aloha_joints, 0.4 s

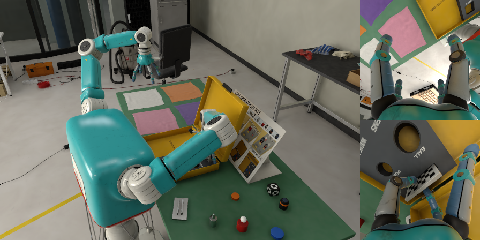R joints 114 29 -107 85 118 -64 78, 478 -39 61, 0 1 -100, 98 -18 -1, 21, tips 0 -17 123, 93 0 111, 0 17 123, -96 0 109. L joints 156 85 -118 104 -47 103 -48, 350 334 357, 0 0 -100, 0 -100 0, 126, tips 0 73 123, 73 0 123, 0 -73 123, -73 0 123. Torso joints 340. Base. Camera -163 -861 952, 42 71 -56, 86 -52 -1
[2.724, 1.489, -2.065, 1.812, -0.825, 1.798, -0.838, 1.00, 0.000, 0.073, 0.123, 0.073, 0.000, 0.123, 0.000, -0.073, 0.123, -0.073, 0.000, 0.123, 1.990, 0.510, -1.860, 1.476, 2.060, -1.122, 1.353, 0.17, 0.000, -0.017, 0.123, 0.093, 0.000, 0.111, 0.000, 0.017, 0.123, -0.096, 0.000, 0.109, 0.340, 0.000, 0.000, 0.000]

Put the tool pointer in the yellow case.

[2.724, 1.489, -2.065, 1.813, -0.824, 1.798, -0.837, 1.00, 0.000, 0.073, 0.123, 0.073, 0.000, 0.123, 0.000, -0.073, 0.123, -0.073, 0.000, 0.123, 2.027, 0.538, -1.827, 1.483, 2.086, -1.174, 1.347, 0.24, 0.000, -0.022, 0.123, 0.097, 0.000, 0.108, 0.000, 0.022, 0.123, -0.096, 0.000, 0.108, 0.340, 0.000, 0.000, 0.001]
